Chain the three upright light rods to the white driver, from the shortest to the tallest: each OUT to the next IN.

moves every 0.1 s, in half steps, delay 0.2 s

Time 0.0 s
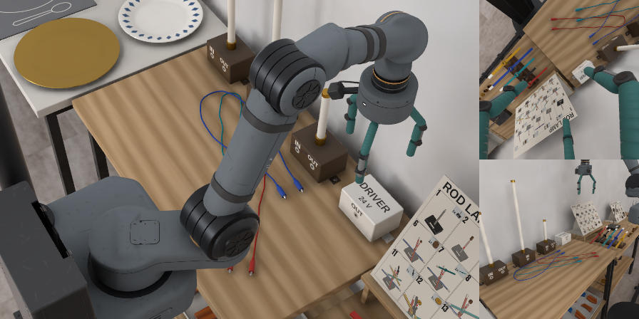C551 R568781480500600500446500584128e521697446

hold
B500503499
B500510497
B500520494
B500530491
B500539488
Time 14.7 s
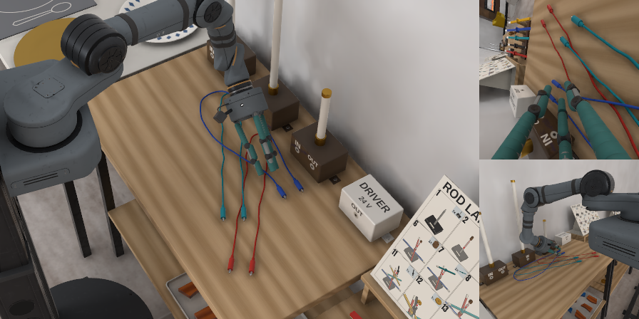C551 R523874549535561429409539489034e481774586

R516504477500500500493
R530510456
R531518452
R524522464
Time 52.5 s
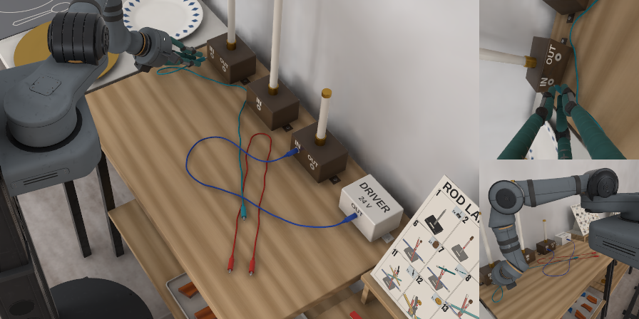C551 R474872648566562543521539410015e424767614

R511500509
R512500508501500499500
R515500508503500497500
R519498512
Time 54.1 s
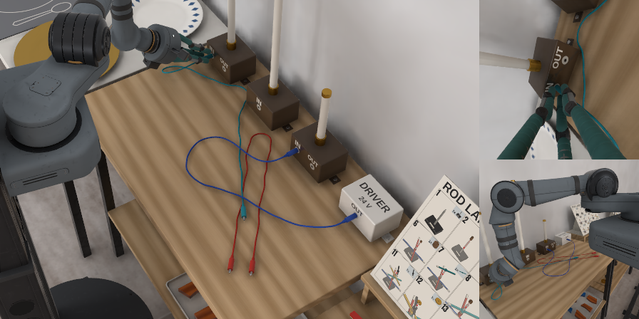C551 R479872651566562543521539411015e429767613

hold
hold
R497500497500502500510
R497500497500502500507
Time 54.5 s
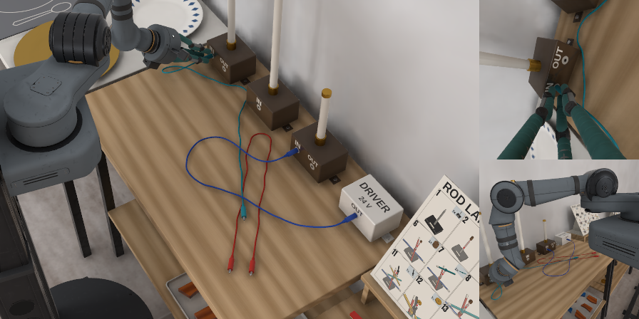C551 R479872651566562543521540411015e429768613

hold
hold
R492490491500502500500
R477476475500506500500
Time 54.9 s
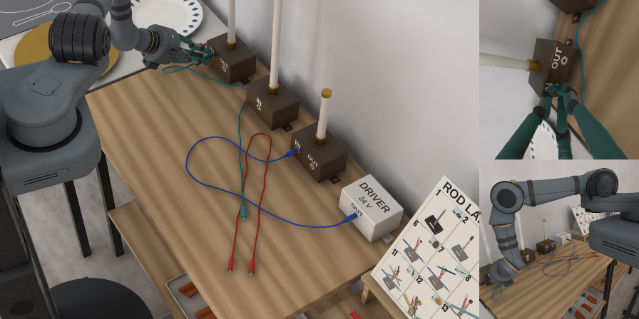C551 R478872650566562542520540411022e428768613

R470468456500516500500
R479470440500530500500
R495478430499538499511
R508486427499540499500
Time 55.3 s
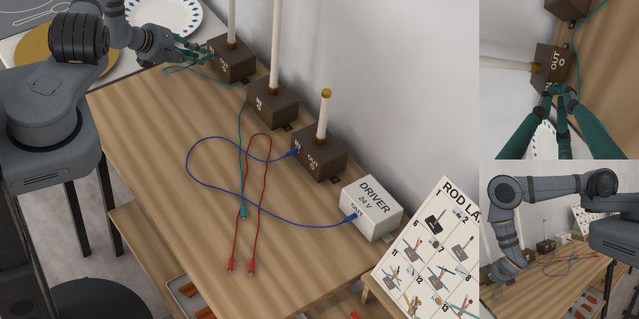C551 R475868645568562539516540410022e424763614

R514490424500540500500
R518492423500542500500
R520494424499542501500
R520496427497540500500
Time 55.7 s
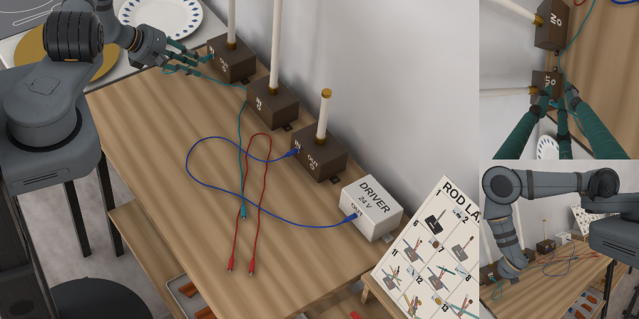C551 R475864630576562519490540409033e419759615

R521496429499540499500
R522496427500540500500
R522496424500540500500
R522498424500538500500
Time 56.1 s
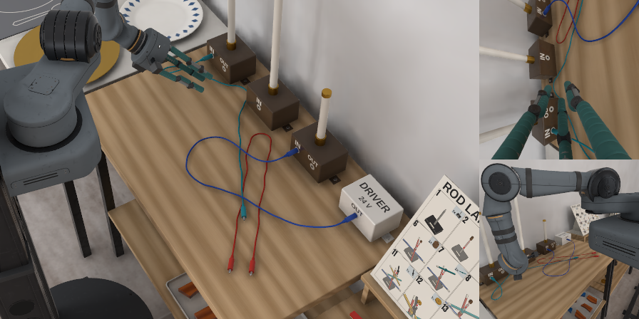C551 R479863616579562498467539414033e421758615

R522498427500538500500
R522500427500540500500
R521502429500540500500
R522504427499540499500
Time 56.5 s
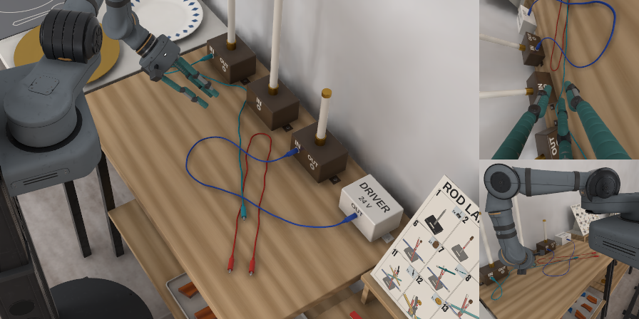C551 R485862598574562473441540429033e429757614

R522506424497540500500
R524508426499538501500
R522508427500538500500
R522510427500538500500
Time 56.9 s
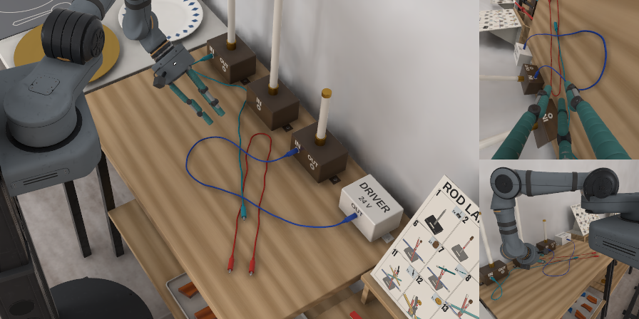C551 R489863582563561452423539450033e441759611

R522510427500538500500
R524510426500538500500
R522510424500540500500
R524510426500540500500
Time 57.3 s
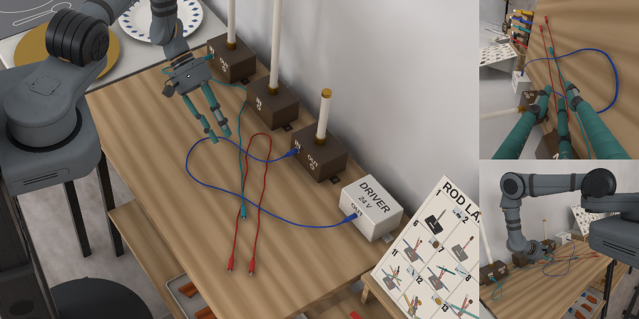C551 R493865568549562438413539470033e455761605

R524512426500538500500
R522514427500538500500
R521514429500536500500
R519516433500534500500
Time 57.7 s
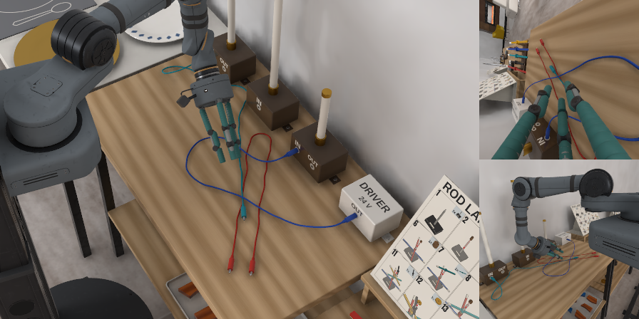C551 R499867550526561425408539500033e471764595

R515518445501528499500
R508516465501516499500
R503512483500506500500
R500508492500502500500
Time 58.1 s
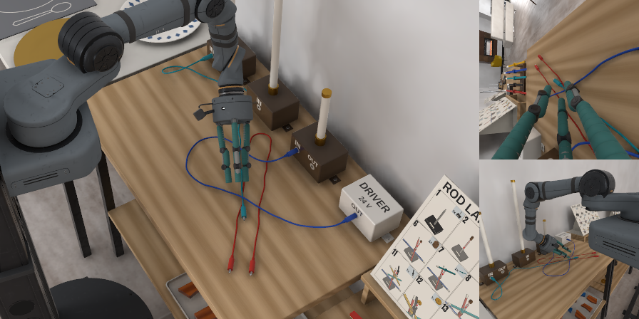C551 R503871536506562421411539524033e484769583

hold
hold
R500500500
hold
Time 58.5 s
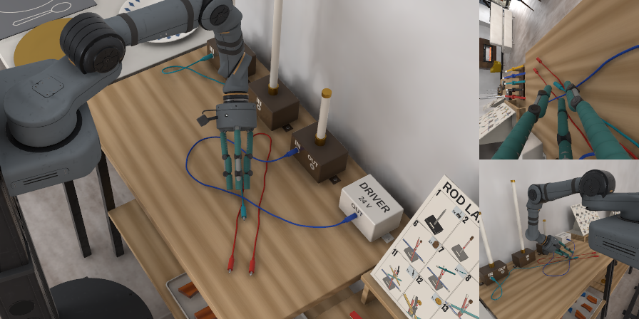C551 R503873533504562421412539527033e486771580

hold
R508506476500498500493
R514514454
R515522448500498500500
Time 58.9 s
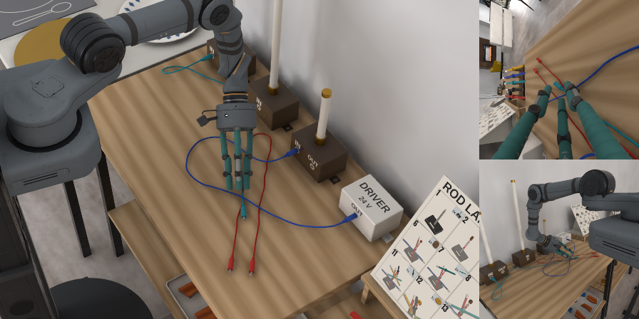C551 R503873533504562421412539526033e486771581

R511524459
R504520477
R502514490
R501510499
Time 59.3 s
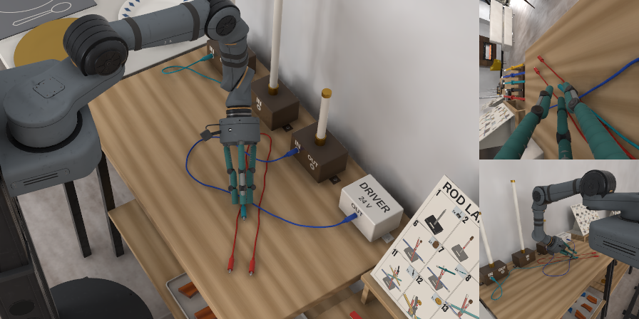C551 R506877524505562421411539525026e490774575

R500508500
hold
hold
hold
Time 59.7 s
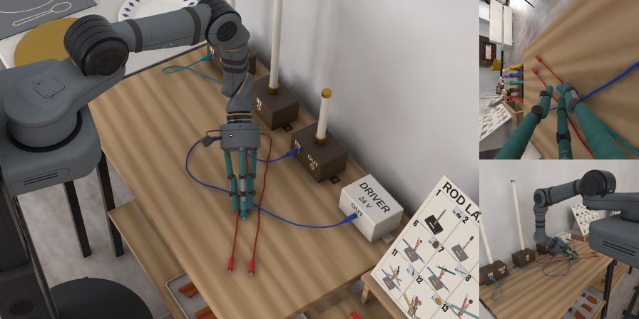C551 R506879523505562421411539525026e490776574

R500500500500500500487
hold
hold
hold
hold
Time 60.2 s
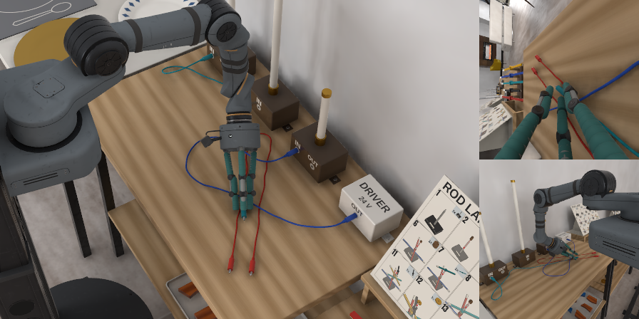C551 R506880523505562421411539525022e490776574

hold
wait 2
R489490497500504500500
R476482495500510500500
R461488490500518500500
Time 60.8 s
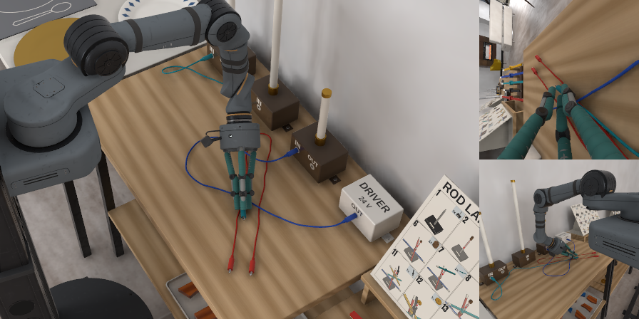C551 R506880523505562421411539525015e490776574

R450502487500522500500
R461510490500516500500
R478512494499510501511
R492510497
